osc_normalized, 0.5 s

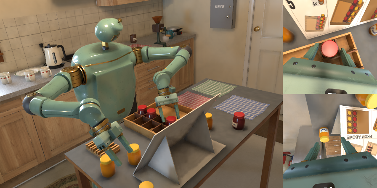R 646 -365 156, 54 20 -82, -33 94 0, 70. L 531 37 91, 48 -27 -84, -50 -86 -1, 70. Base. Camera 1242 -782 716, -68 61 -40, 69 72 -9

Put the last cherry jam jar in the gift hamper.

[0.000, 0.000, 0.000, 0.000, 0.000, 0.000, -0.28, 0.054, 0.116, 0.274, -0.011, -0.007, 0.000, -0.28, 0.000, 0.000, 0.000]
